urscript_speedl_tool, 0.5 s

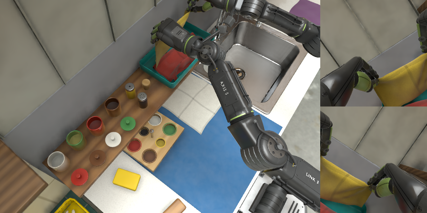R 112 618 754, -57 76 31, -61 -64 46, 0, tips 14 38 124, 25 45 124, 5 48 126, -12 47 121, -28 49 109. L 2 613 608, -46 76 47, 61 65 -46, 0, tips 16 -35 124, 22 -48 125, 4 -47 125, -12 -47 122, -28 -49 109. Base. Camera 1038, 0 88 48, 100 0 0

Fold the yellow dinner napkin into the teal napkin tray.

speedl(in_tool([-0.004, 0.023, 0.058, -0.12, 0.01, -0.01]), a=5) # right
rq_move(255) # right
set_thumb([0.000, 0.000, 0.000]) # right
set_index([0.000, 0.000, 0.000]) # right
set_middle([0.000, 0.000, 0.000]) # right
set_ring([0.000, 0.000, 0.000]) # right
set_little([0.000, 0.000, 0.000]) # right
speedl(in_tool([-0.005, -0.022, 0.059, 0.12, 0.00, 0.02]), a=5) # left
rq_move(255) # left
set_thumb([0.000, 0.000, 0.000]) # left
set_index([0.000, 0.000, 0.000]) # left
set_middle([0.000, 0.000, 0.000]) # left
set_ring([0.000, 0.000, 0.000]) # left
set_little([0.000, 0.000, 0.000]) # left
set_base([0.000, 0.000, 0.000])
